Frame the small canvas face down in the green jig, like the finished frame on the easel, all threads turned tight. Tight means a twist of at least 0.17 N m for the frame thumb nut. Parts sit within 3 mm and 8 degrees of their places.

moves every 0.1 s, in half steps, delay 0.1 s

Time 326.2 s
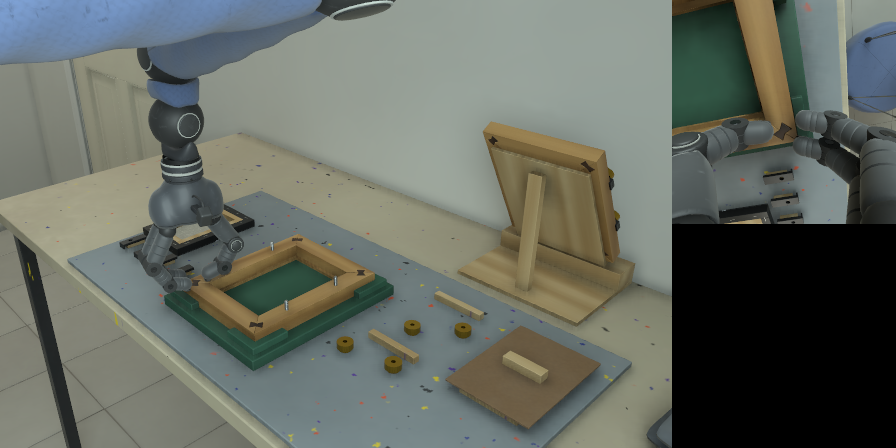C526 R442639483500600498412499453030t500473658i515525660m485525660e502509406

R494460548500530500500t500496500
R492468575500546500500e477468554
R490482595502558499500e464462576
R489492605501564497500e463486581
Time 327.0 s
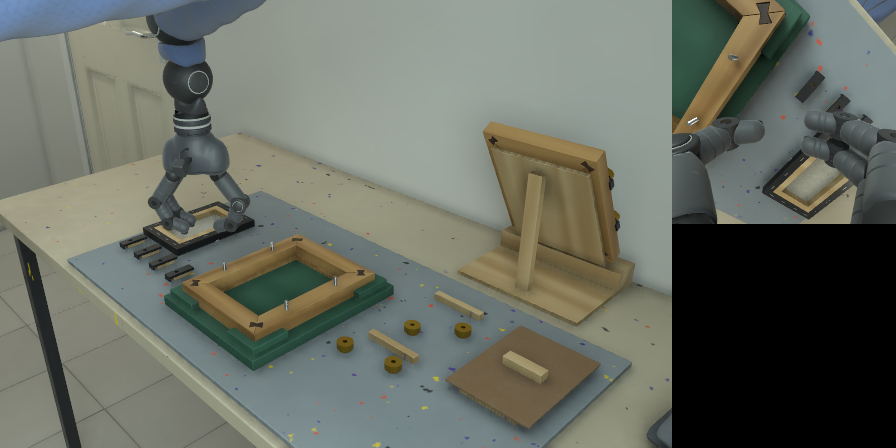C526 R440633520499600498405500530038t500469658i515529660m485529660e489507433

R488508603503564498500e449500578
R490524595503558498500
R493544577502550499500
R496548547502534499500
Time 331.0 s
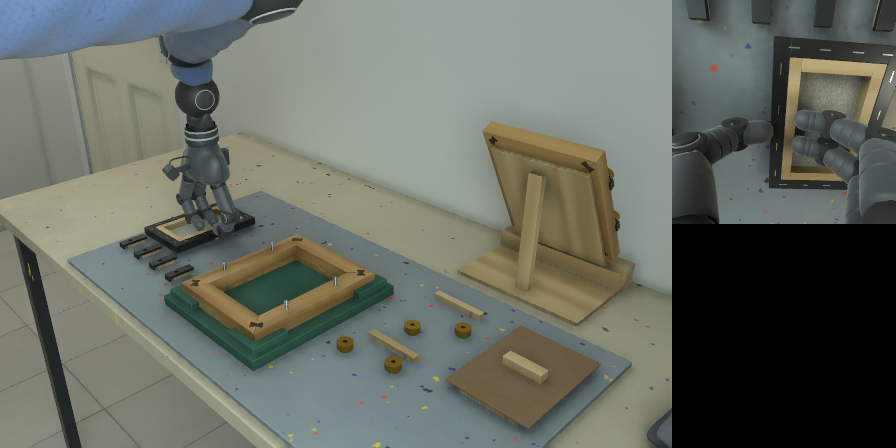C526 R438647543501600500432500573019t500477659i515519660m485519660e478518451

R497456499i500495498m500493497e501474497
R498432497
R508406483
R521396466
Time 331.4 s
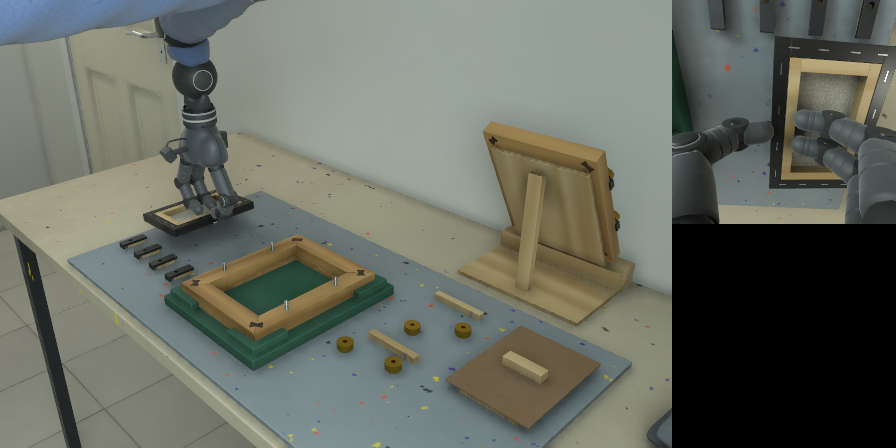C526 R438636543501600500432501573019t500478658i515519660m485519661e478512450

R541412440e539442434
R556442419e548450417
R566470405e544446412
R569488402e542456411
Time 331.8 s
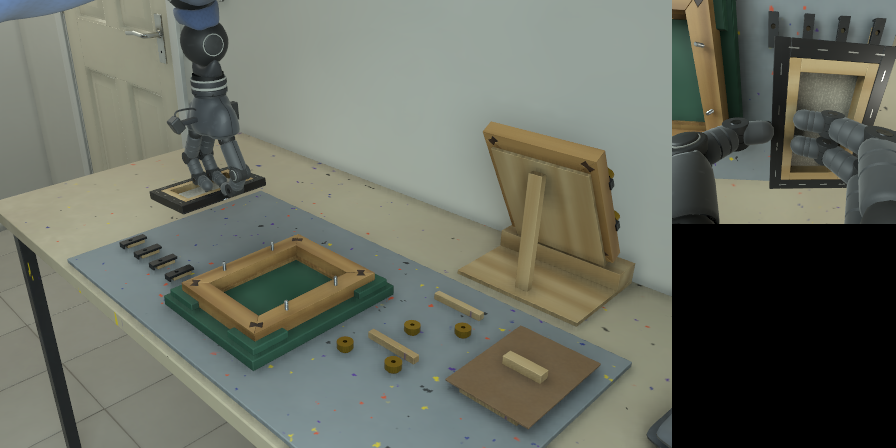C526 R448621529501600501432500573018t500478658i515519660m485518661e486499436

R568496400497498499500e545478405
R568498400e544494403
R569498399e542498397
R569496399e538500394
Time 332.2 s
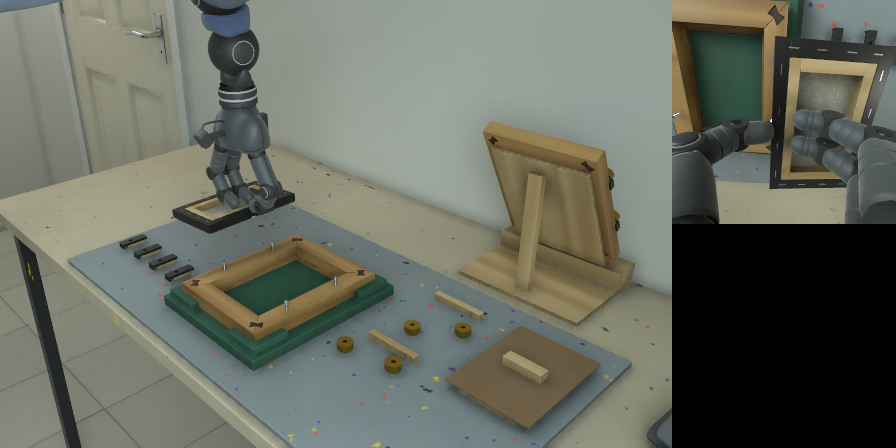C526 R464620508501600500431501572018t500478658i515518660m485518661e496493416

R569502399e533504397
R568510404t500506498i500495498m500493496e528508401
R559532417
R545552432
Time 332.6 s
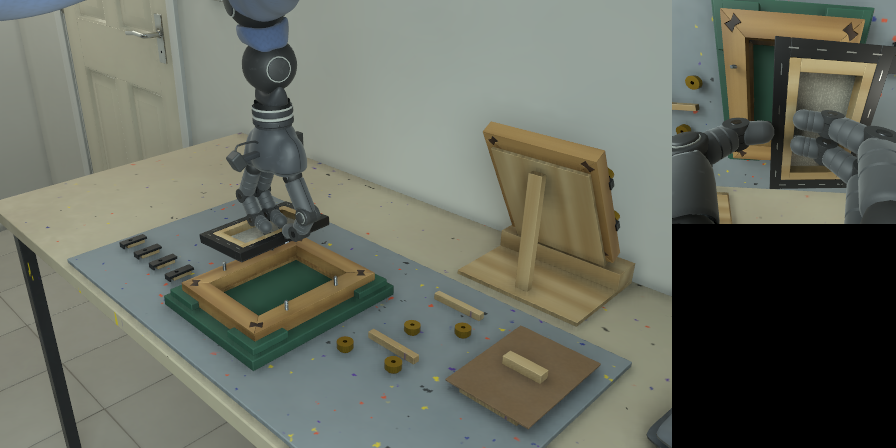C526 R480624485501600500431501572017t500478658i515518660m485518660e504494389

R525552461e515550467
R509538485e508540490
R500520496499500498500e504526500
hold
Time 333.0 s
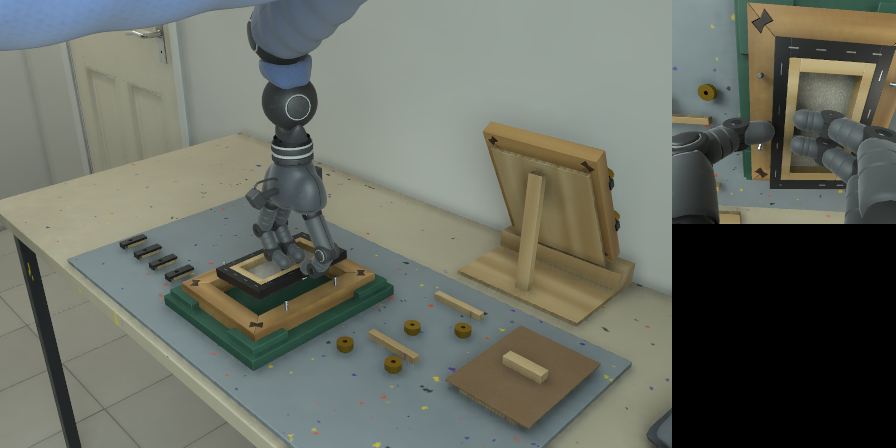C526 R484633479501600499431501572017t500478658i515518660m485518660e506501384

hold
hold
hold
R497502502496502498500
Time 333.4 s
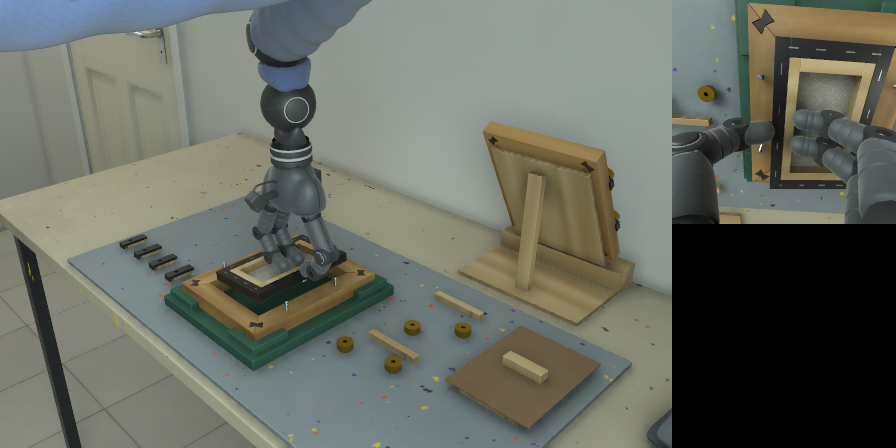C526 R484633479501600499431502572017t500479658i515518660m485518660e506501384

R494506501495502496500
R494508501495500496500
R496508500
R496508500
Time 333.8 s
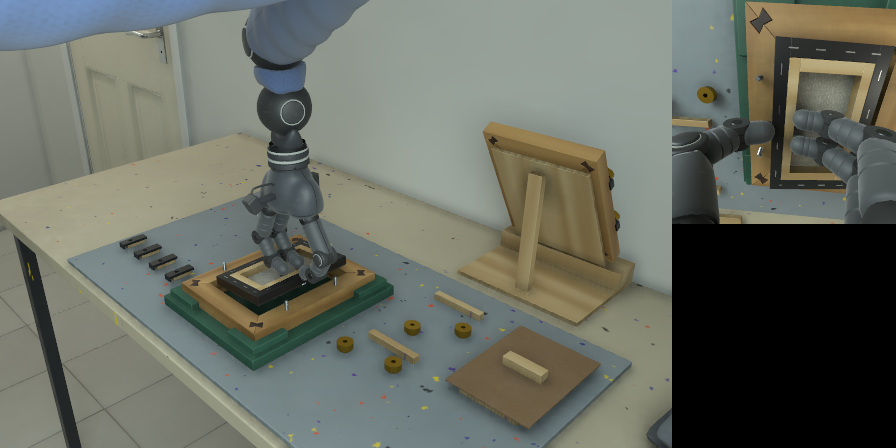C526 R484635479504600496431505573017t500479658i515518660m485518660e506502388

R496508500
R494506501
R493506504
R495504503
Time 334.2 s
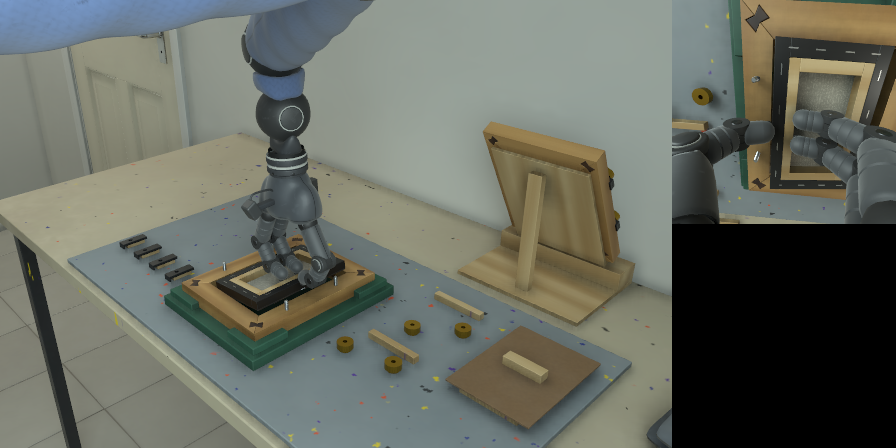C526 R483637480504600496431506573017t500479658i515518660m485518660e506503389

R497506502501500502500
R497508499504500502500
R498508497504500502500
R498508497504500502500
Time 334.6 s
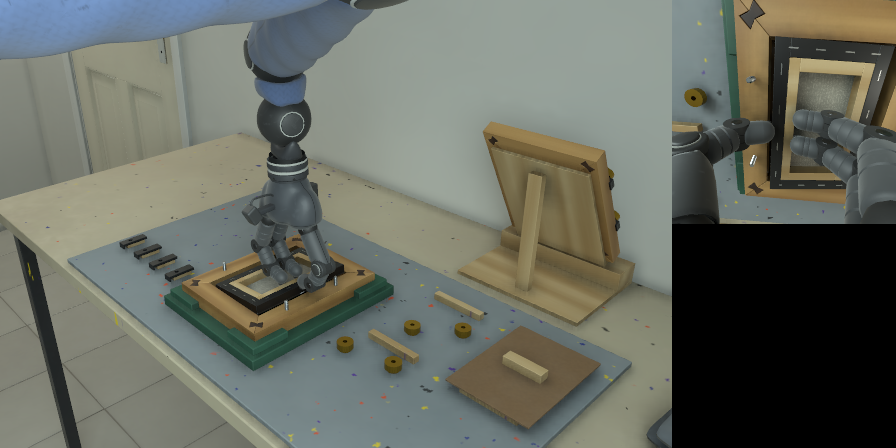C526 R483639480502600497431504573017t500479658i515518660m485518660e506505389

R499506498504500502500
hold
R498496501
hold
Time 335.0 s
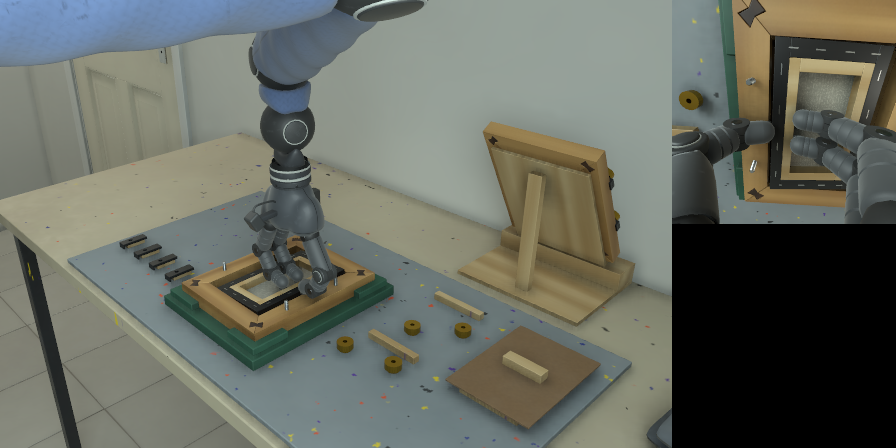C526 R483641479501600499431502573017t500479658i515518660m485518660e507507386

hold
Rt500503499i500498499m500496497
Rt500501500i500499500m500499500
Rt500499500i500501500m500501500
Rt500497500i500503500m500503500
Rt500495500i500505500m500505500
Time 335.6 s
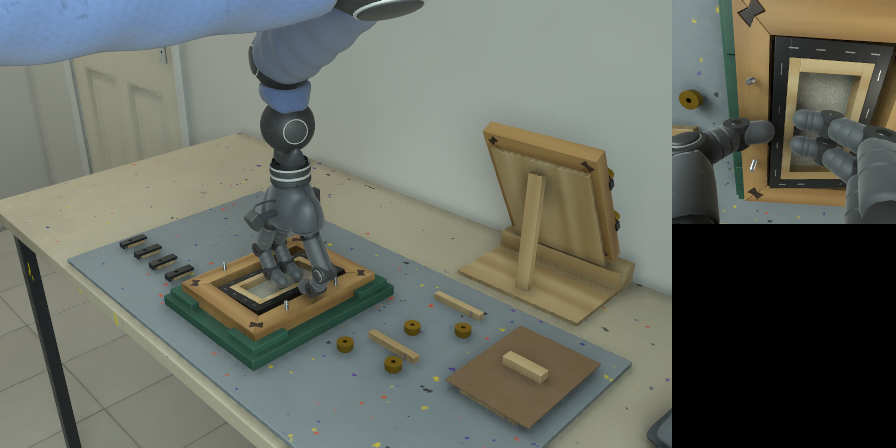C526 R483641480501600499431502573017t500478659i515518660m485518660e507506386

Rt500493500i500509500m500509500
Rt500495500
hold
hold
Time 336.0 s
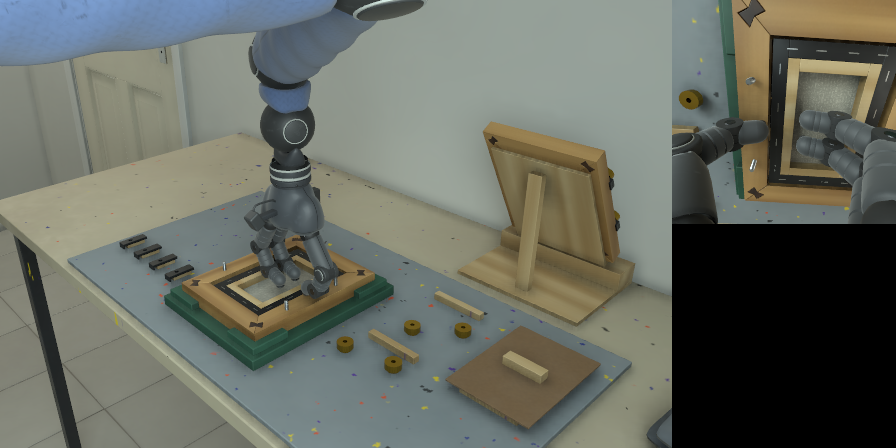C526 R483641480501600499431501573033t500471659i515527660m485527660e507506386

hold
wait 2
R501490497500498500500t500502500i500498500m500498500
R510482494500492500500
R542480477500476500500e502480468
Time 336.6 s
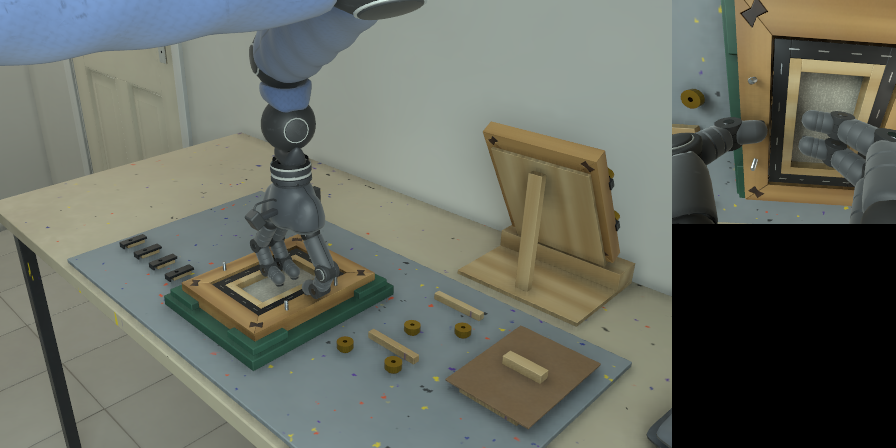C526 R484639479501600499430501571032t500472659i515526660m485526660e507506385

R574486457500456500500
R593490445500446500500
R601494443500442500500e505488439
R603496442500440500500e502486442
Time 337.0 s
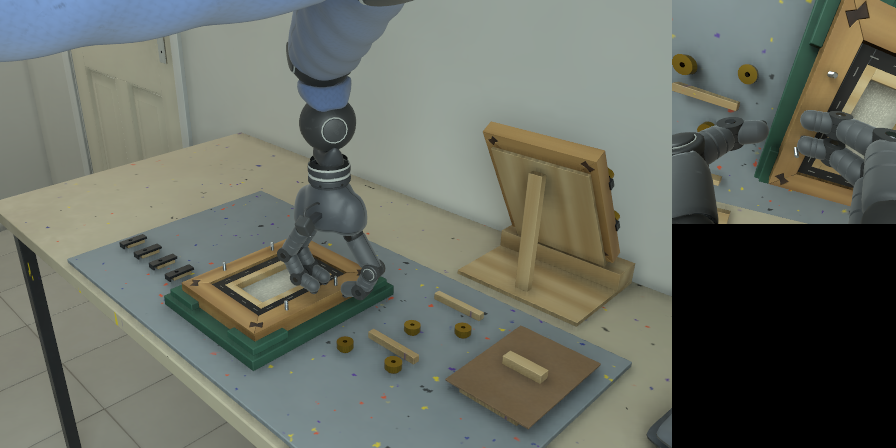C526 R503637469501600500409501541031t500473659i515526660m485526660e508501372

R602496445500440500500e503498447
R600496441499440498500e505520439
R603496442499440498500
R603498442499440498500e502516457
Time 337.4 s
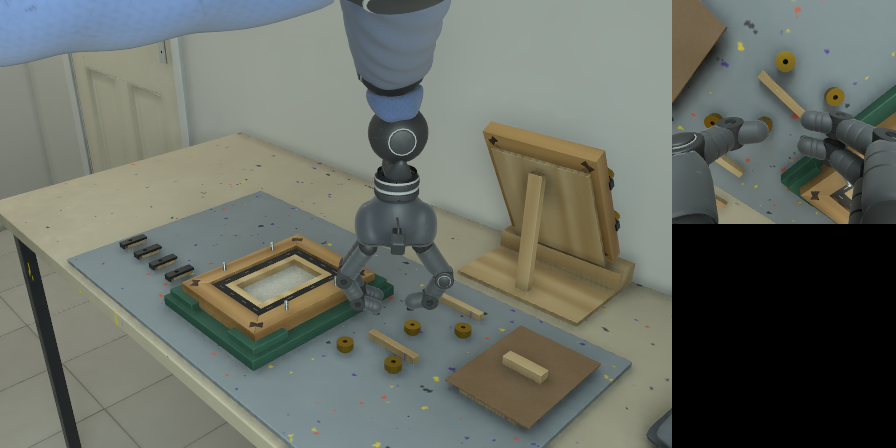C526 R522637458500600500400500504031t500473659i515526660m485526660e508501363

R602496445500440500500e502522461
R601498443500440500500e501516467
R601498443501440497500e500510481
R598502445501442497500e502520487
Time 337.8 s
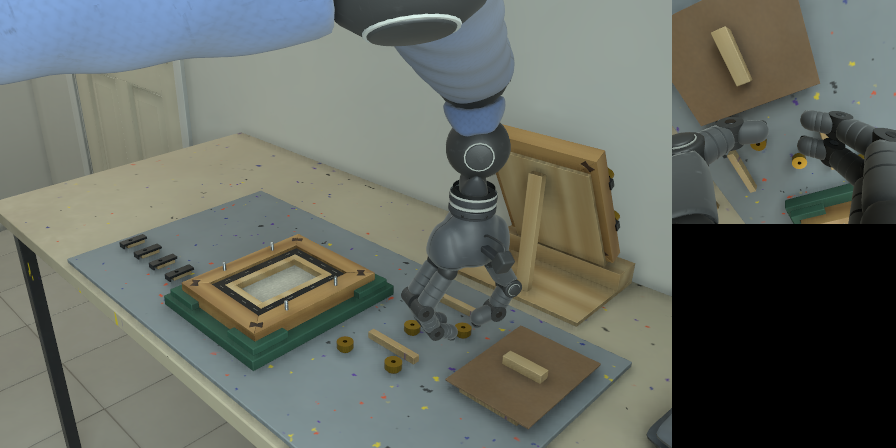C526 R547638444499600500410499456031t500473659i515526660m485526660e508504353

R588510448499448498500e503530493
R560520463499462498500e504534502
R532522483501478497500e504538502
R509514495e503530501
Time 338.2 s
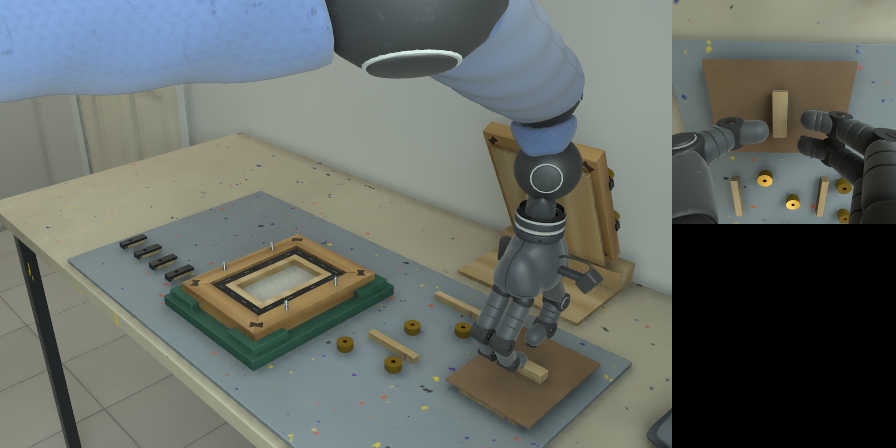C526 R562642436499600500427499432031t500473659i515526660m485526660e509510351

R499502498499498498500e502518503
Re501510506
hold
R497500499
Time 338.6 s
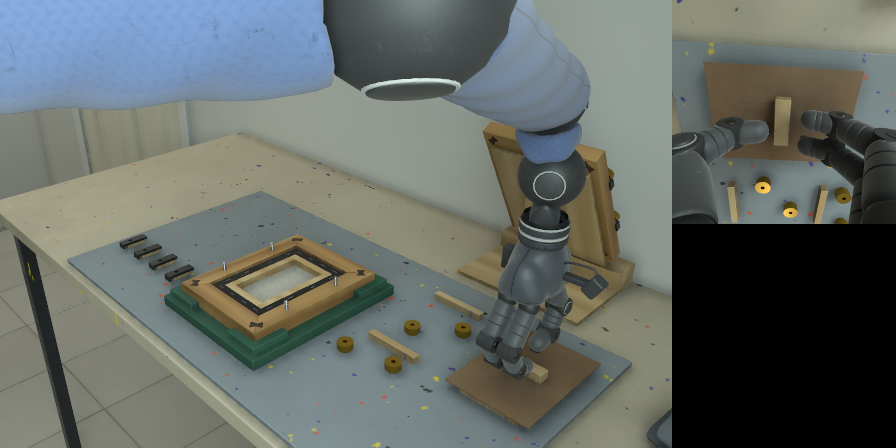C526 R562642436500600500427500431031t500473659i515526660m485526660e509512351

R498510501
R498520501501500497500
R498522501
R498514501
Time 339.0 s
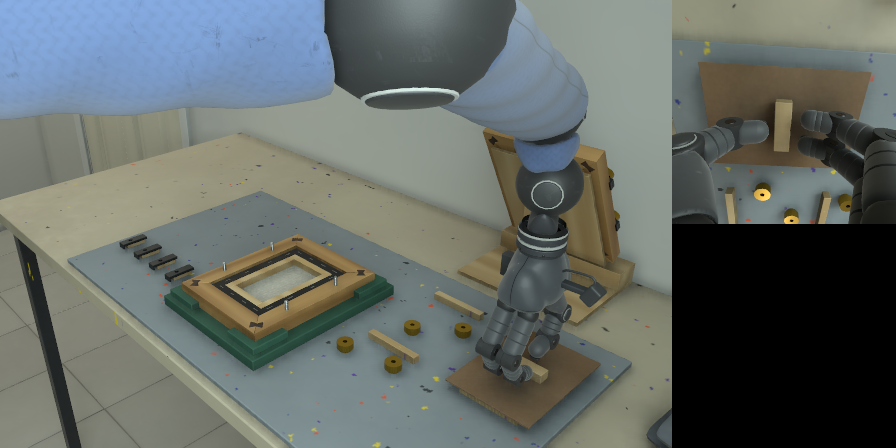C526 R562646436500600500427500431031t500473659i515526660m485526660e509513351

R498504501
hold
hold
hold
hold
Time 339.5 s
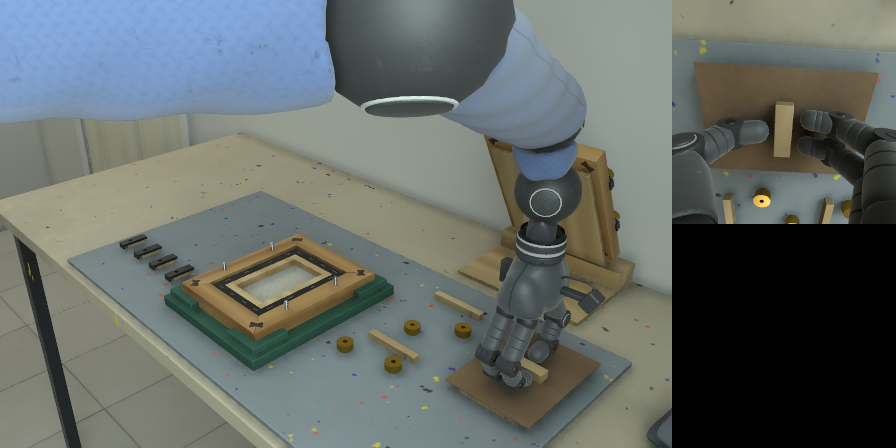C526 R562648436501600500427501431031t500473659i515526660m485526660e509514351

Rt500504500i500495500m500495500
hold
Rt500504500i500495500m500495500
Rt500503500i500495500m500495500
Rt500503500i500495500m500495500
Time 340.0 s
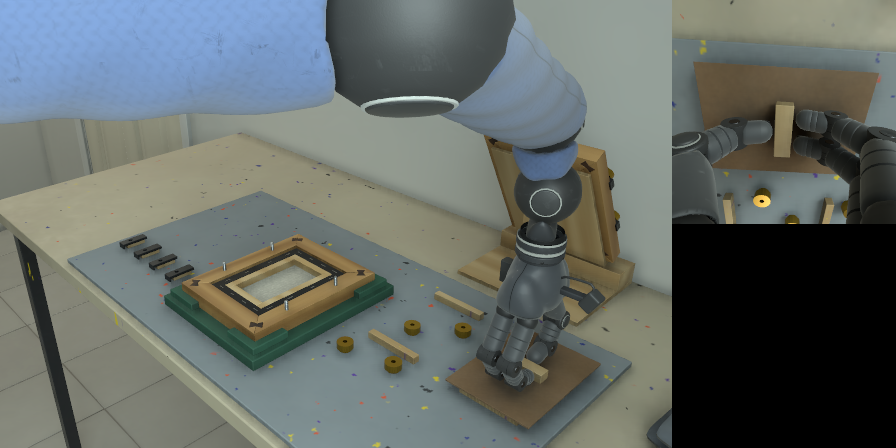C526 R562648436501600500427501431021t500477659i515521660m485520660e509514351

Rt500503500i500495500m500495500
Rt500504500i500495500m500495500
Rt500500499i500499499m500499499
Rt500502498i500498498m500498498
R497498499t500504497i500497498m500497498
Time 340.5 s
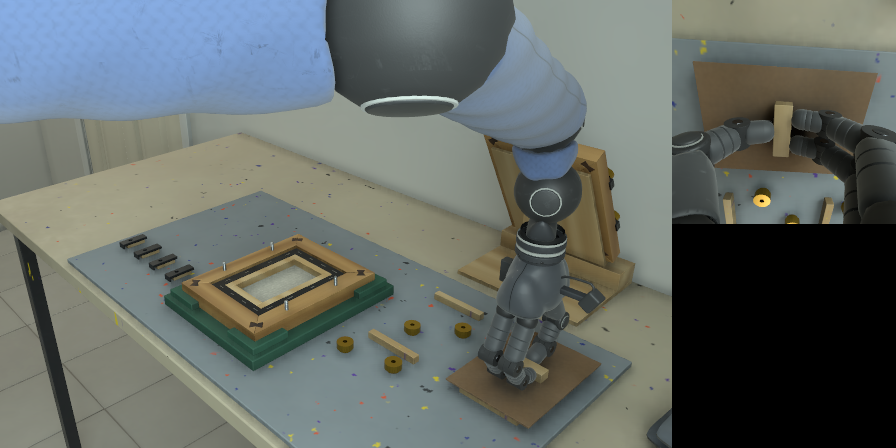C526 R562648436501600500427501431015t500478659i515516660m485516661e509514351

Rt500506497i500496498m500496498
hold
R497490499t500506498i500495498m500495498
R497484499
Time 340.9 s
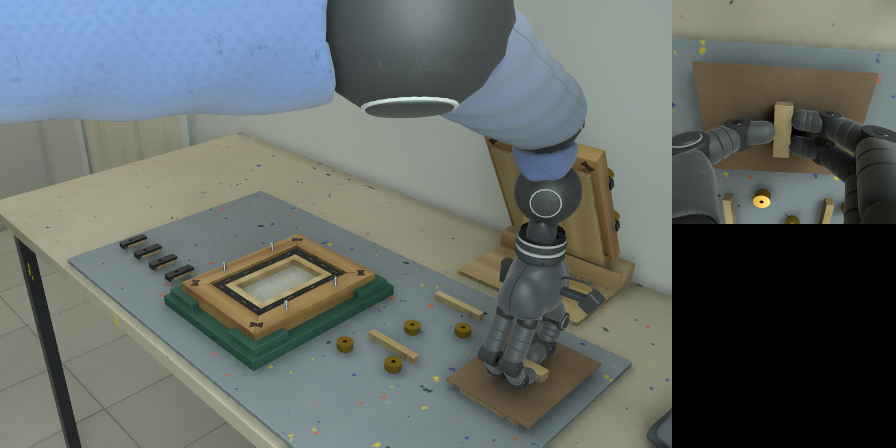C526 R562648436501600500427500431014t500480658i515516660m485516660e509514351

R494456501m500494498
R492414502e497464495
R477386512e495448496
R449386529e494452499
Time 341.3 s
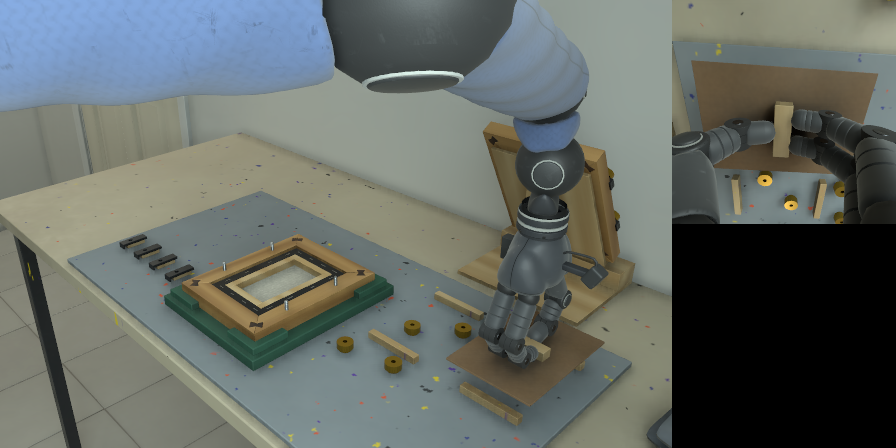C526 R562636437501600500427501432013t500480658i515516660m485516660e508510349

R422412545e496464509
R400448559498500501500e499480522
R388478566e502492534
R383492569498500501500e503498543
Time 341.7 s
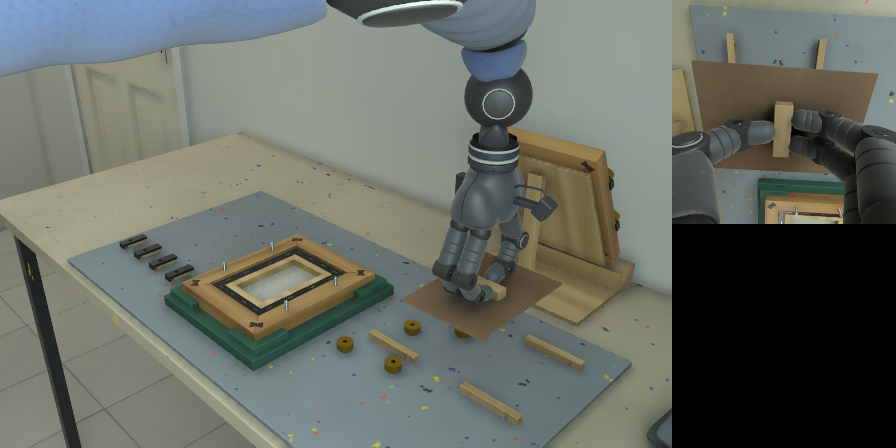C526 R545621447502600500427501432013t500480658i515516660m485516660e507501348

R382496568e503500547
R382498568e503502555
R382498568500500500500e502502557
R383498569e500502566
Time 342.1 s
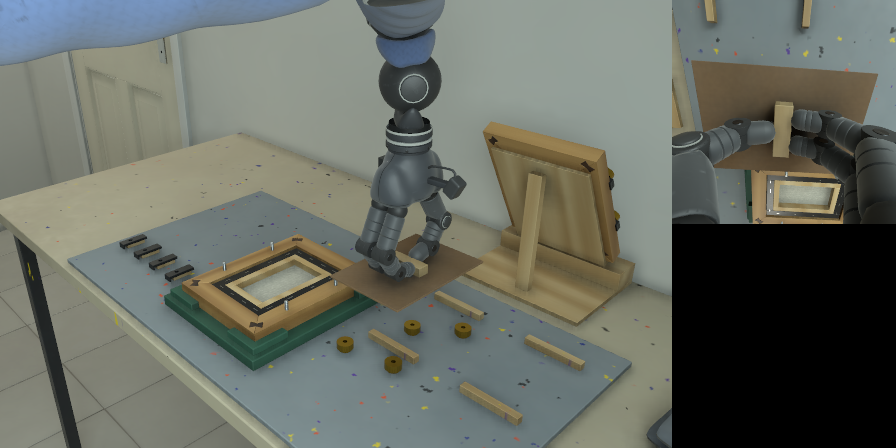C526 R518621463502600499427501432013t500480658i515516660m485515660e508499361

R385498568e499504571
R385498568e492480582
R384504567e488474587
R385510566500500500500e487490590
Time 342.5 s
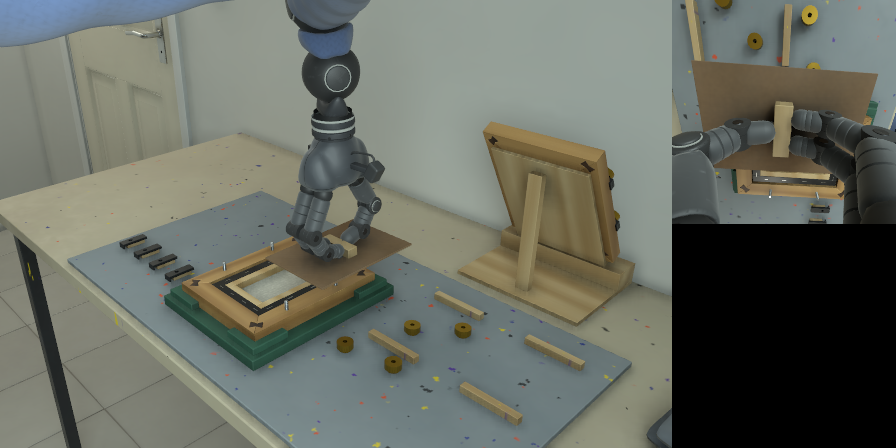C526 R497621476502600499427501432013t500480658i515516660m485515660e507497373

R399534557e490518583
R420566546e494544574
R449578529e497552553
R477564512
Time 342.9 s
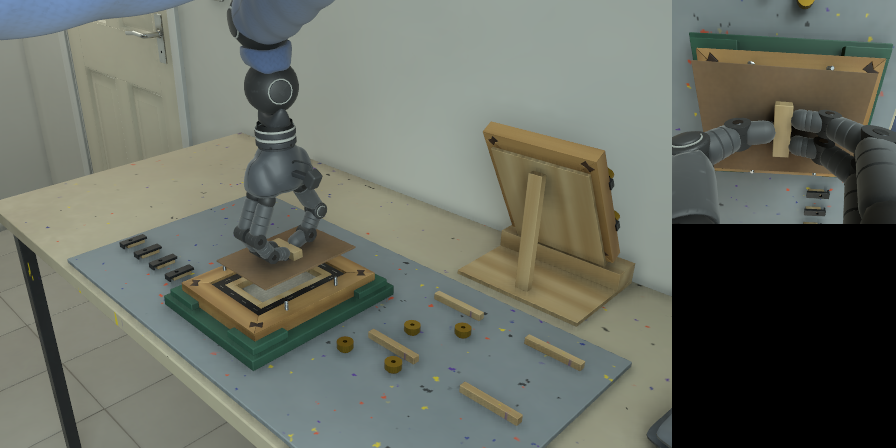C526 R477631487503600499427501432013t500480658i515516660m485515660e504499392

R492536502
hold
R497498499
hold
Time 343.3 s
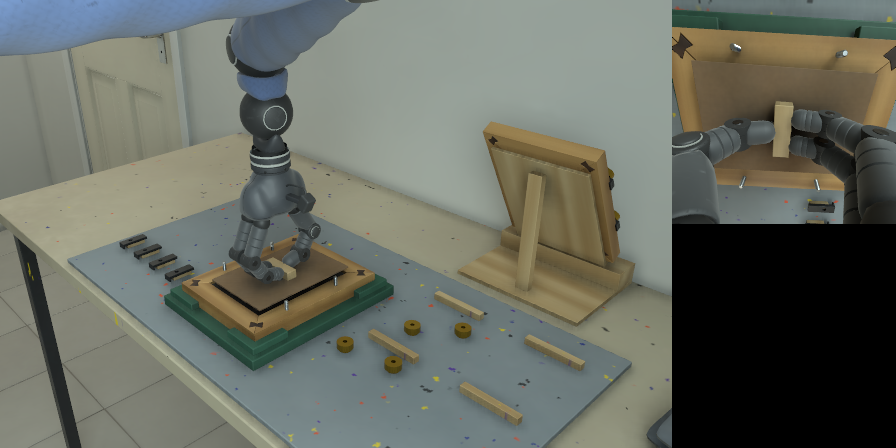C526 R476638488502600499427501432013t500480658i515516660m485515660e504504396

R498498501
hold
R498498501502498499500
R496500500501498497500
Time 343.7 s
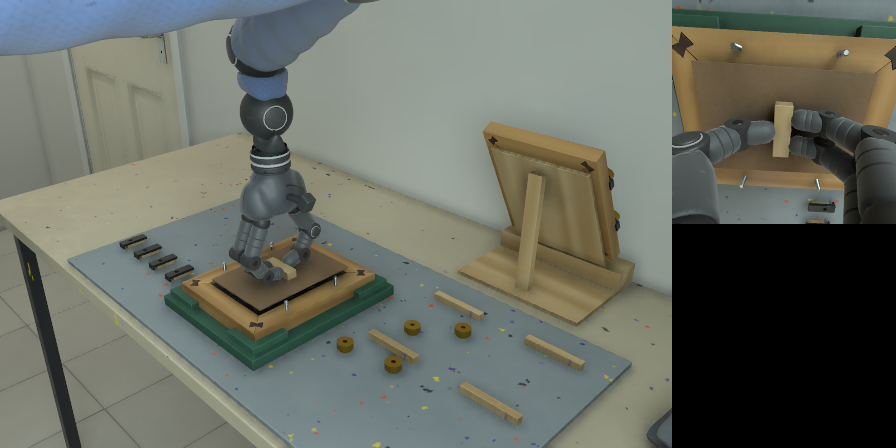C526 R476638488502600499427501432013t500480658i515516660m485515660e504505396

R496504500
R494506501
R491502501
R490500499501500502500
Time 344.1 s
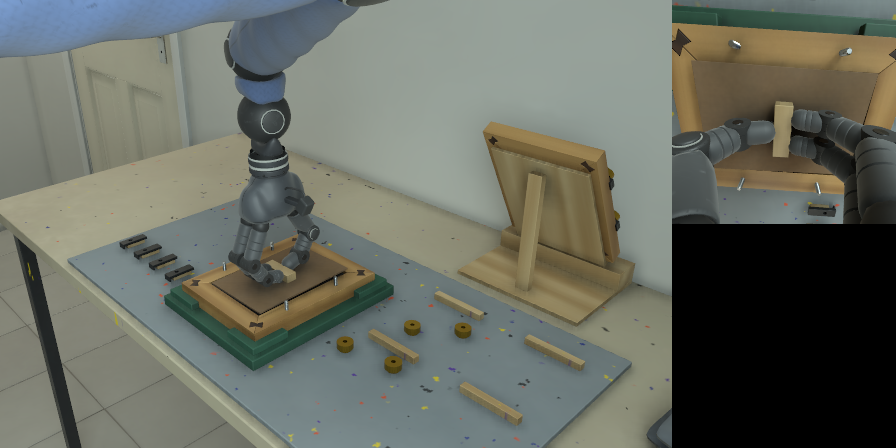C526 R475640488503600500428502431013t500480658i515516660m485515660e504505397

R493500500
R497502499500500504500
R500500500500500504500
R500500500500500504500
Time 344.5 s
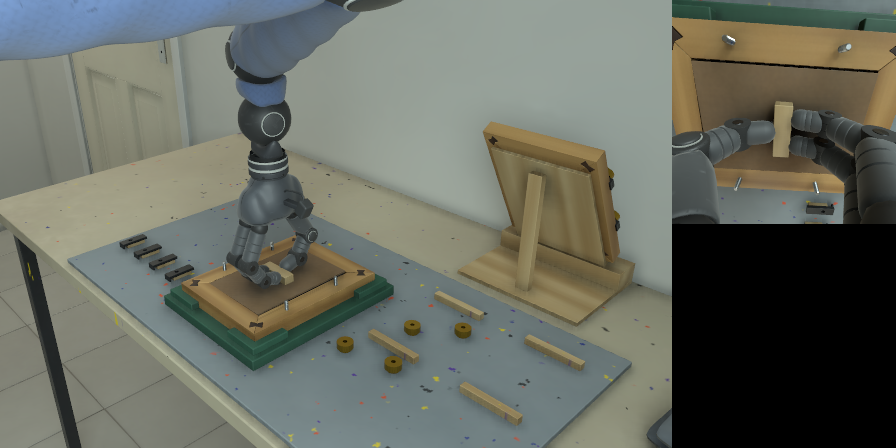C526 R475641488501600500427500431013t500480658i515516660m485515660e505507395

R500500500
R499500498501500502500
R497498499
hold
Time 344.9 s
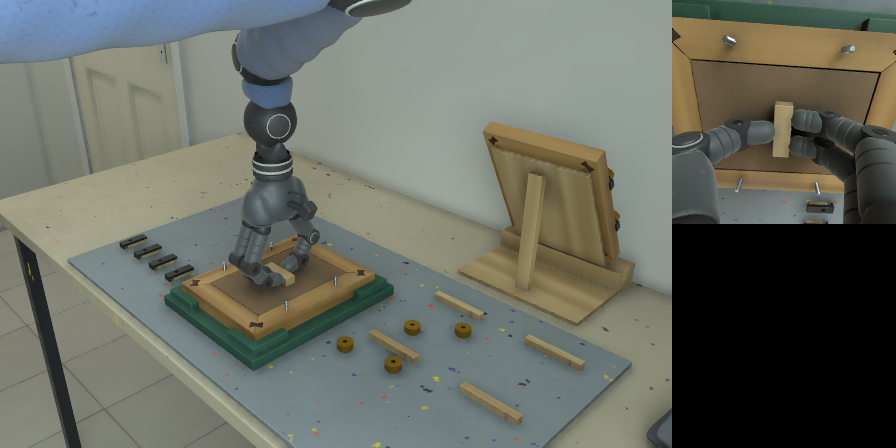C526 R475641488499600501428500431013t500480658i515516660m485515660e505507394

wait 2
R497500499t500503499i500497499m500497499
Rt500500501i500499500m500499500
Rt500498500i500502500m500502500
R497496499t500497500i500503500m500503500
R497490499t500496500i500504500m500504500
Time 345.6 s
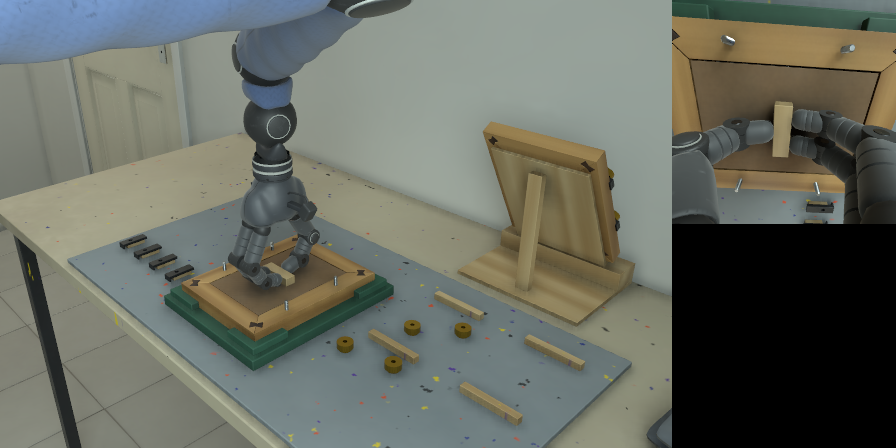C526 R475641488499600501428500431016t500478659i515517660m485517661e505507394

R497482502500498500500t500495500i500506500m500507500
R489470505500494500500t500498500
R477462509499484498500i500504500
R452468525499462498500
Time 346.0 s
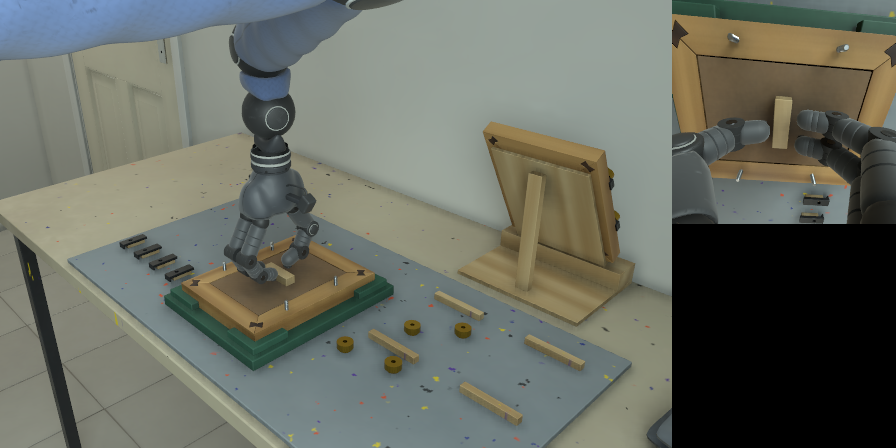C526 R474637488499600501430500429027t500474659i515523660m485523661e505506394

R428482539499444498500e481478561
R413492546500434500500e475482574
R412496547500432500500e471484579
R415498545500432500500
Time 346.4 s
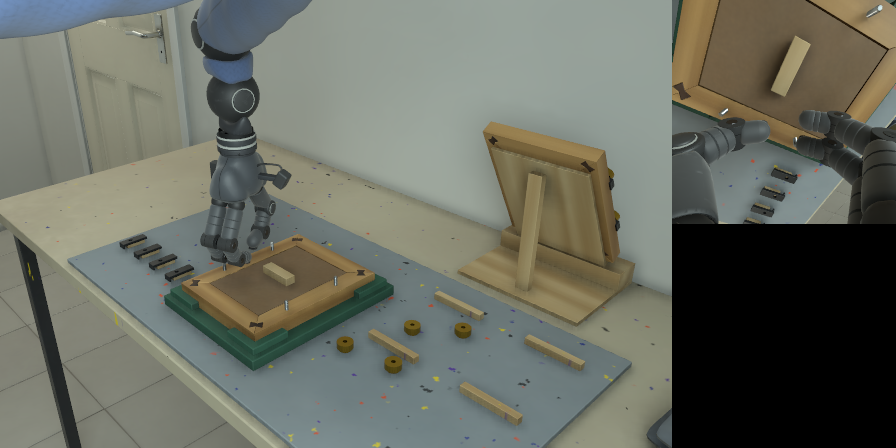C526 R459634496499600500464500407027t500474659i515524660m485524661e501500406

R415498545500432500500
R414498543500432500500
R412498544500432500500
R413502546500432500500e455490579
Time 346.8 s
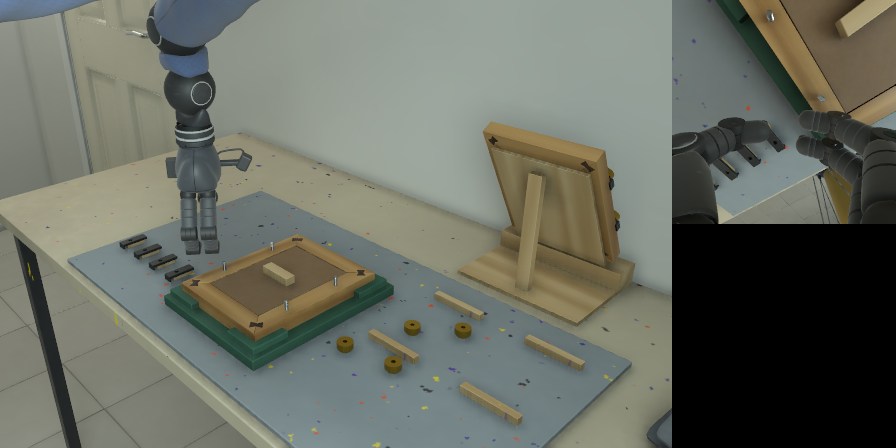C526 R439634507500600499520499402027t500474659i515524660m485524661e491497427

R415512545500434500500e454494578
R424530540500438500500
R434544534502446499500
R458546519502464499500
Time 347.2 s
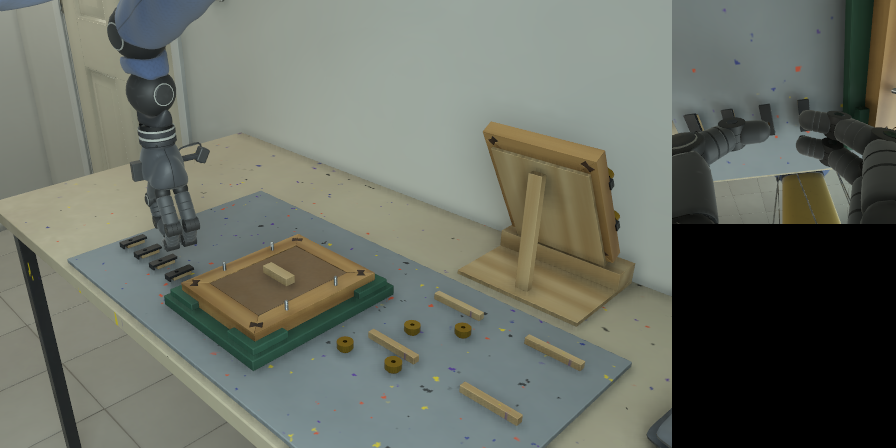C526 R423640516500600499561499421027t500474659i515524660m485524661e481498443

R482536509500482500500
R497518502
hold
hold
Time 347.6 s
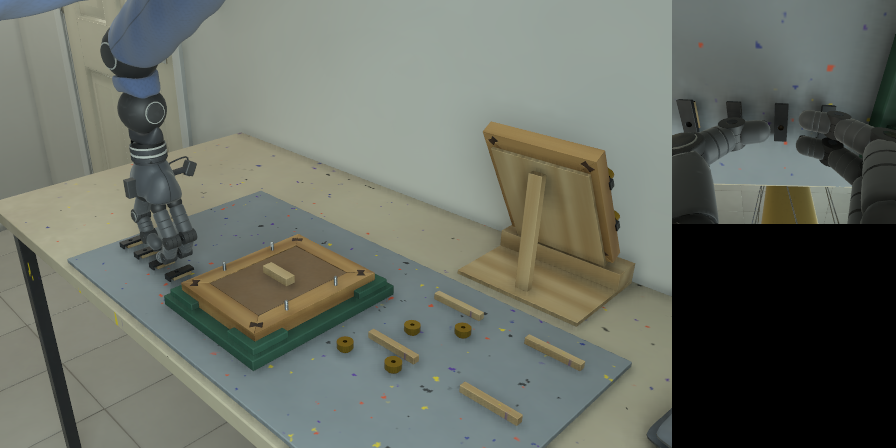C526 R421645517500600499568499426027t500474659i515524660m485524661e480501447

hold
R494508501503498501500t500501500i500499500m500499500
R494516501
R496518500
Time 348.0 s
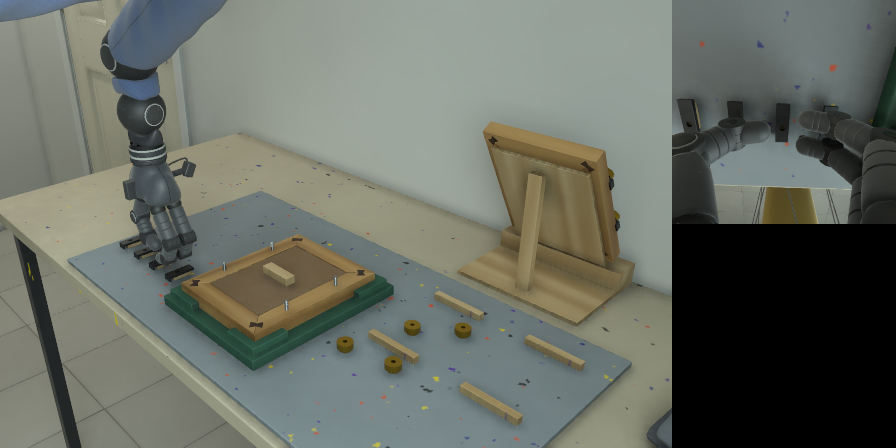C526 R420647517500600500568500427026t500475659i515524660m485524661e480503447

R496510500
R497504499
R497500499
hold
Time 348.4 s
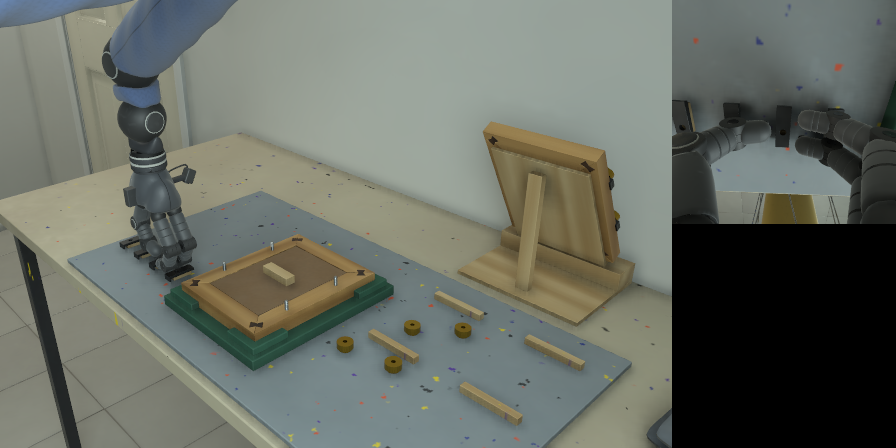C526 R420649517500600500568500427026t500475659i515523660m485523661e480504447

hold
Rt500504500i500496500m500495500
Rt500505500i500495500
Ri500495500m500494500
Rt500503500i500495500m500494500
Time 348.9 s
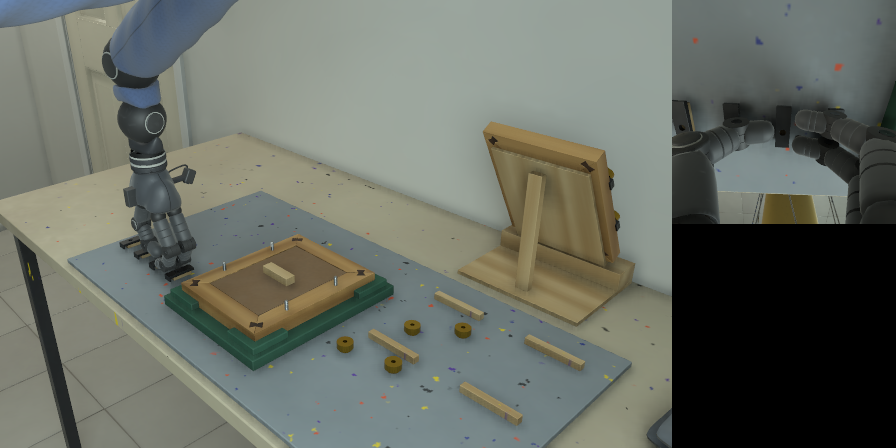C526 R420649517500600500568500427017t500479659i515519660m485518661e480504447

Rt500503500i500495500m500494500
Rt500503500i500495500m500494500
Rt500504500i500495500m500494500
Rt500500499i500495500m500499499
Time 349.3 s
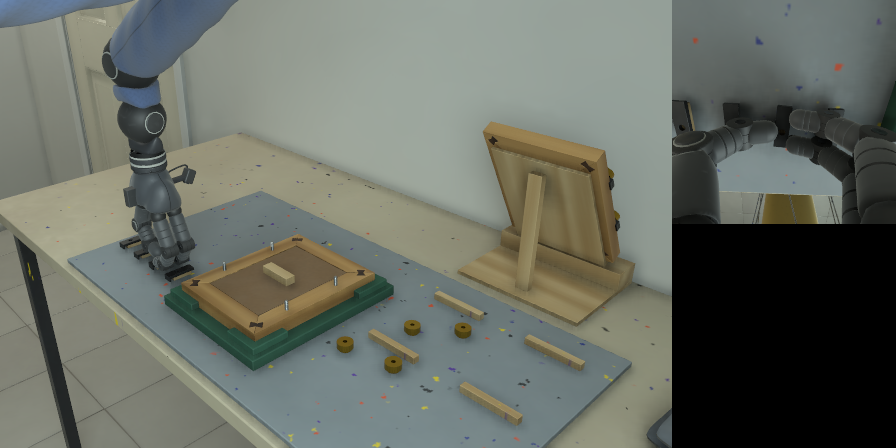C526 R420649517500600500568500427009t500482660i515514661m485513661e480504447

Rt500501498i500499499m500498498
Rt500503497i500499498m500497498
Rt500506497i500498498m500496498
hold
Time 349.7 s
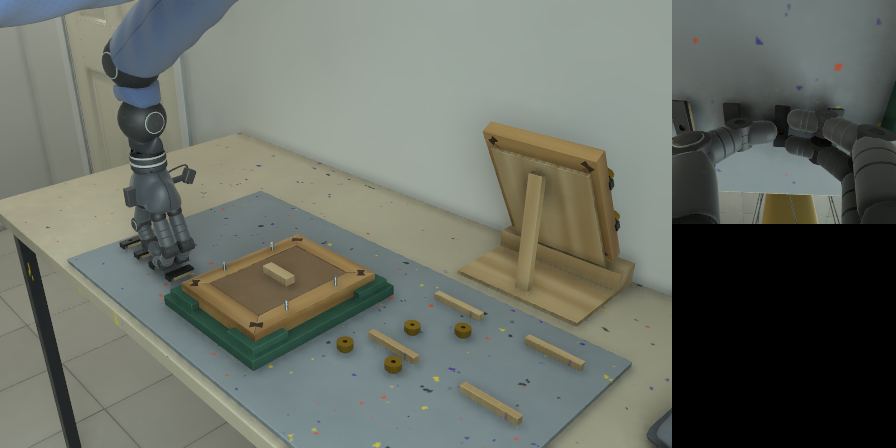C526 R420649517500600500568500427009t500481659i515513660m485512660e480504447

Rm500495498
R497490499
R500476500500502500500
R509436499500514500500e508460479
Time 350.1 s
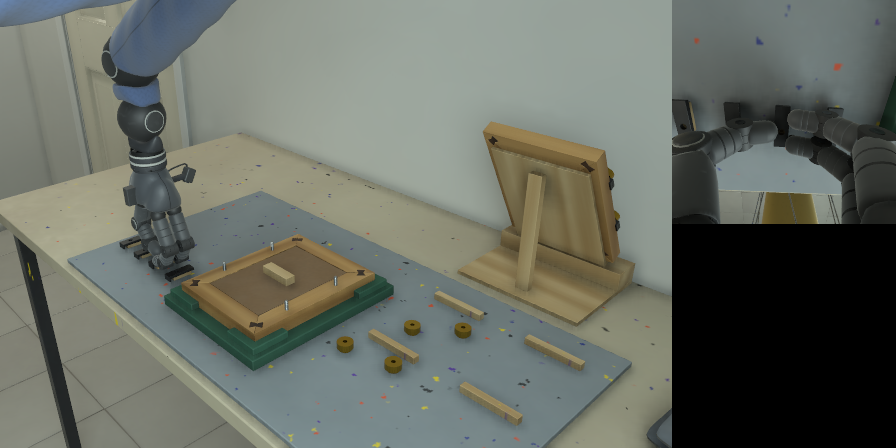C526 R421647517500600500568500426008t500482659i515513660m485513660e480503446

R520404497500530500500e512444467
R545400493500550500500e526448447
R568424489500566500500
R584454488500574500500
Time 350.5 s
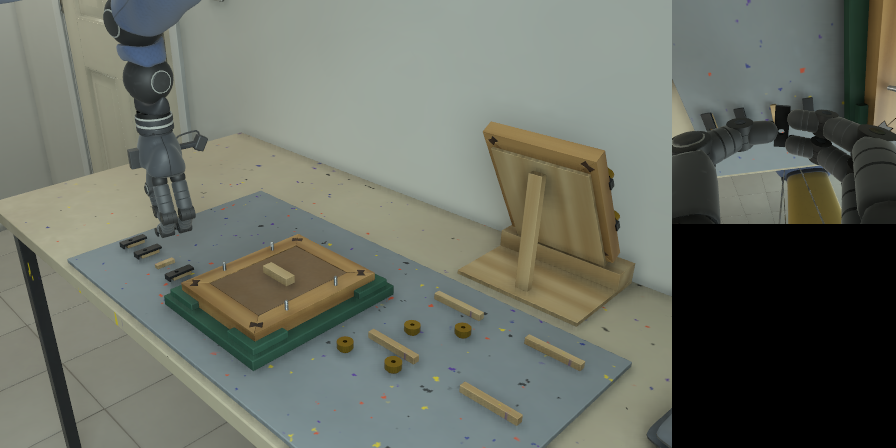C526 R430629516500600501540501408008t500482659i515513660m485513661e485492436

R588478491498576501500
R588492491498576501500
R590496490499576498500e531520451
R589500488499576498500e527516453
